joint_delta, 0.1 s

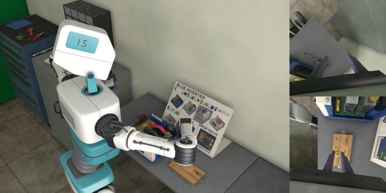R joints 101 62 -119 115 -94 70 -43, 396 -293 81, 0 0 -100, 99 11 0, 25. L joints 95 88 -96 141 -109 84 -151, 358 354 177, 32 12 -94, 39 89 24, 80. Torso joints 378. Base. Camera -340 -1123 1285, 43 69 -58, 84 -55 -4

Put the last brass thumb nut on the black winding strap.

R503446522516512514396476 L500501500500500499499500 B500500500
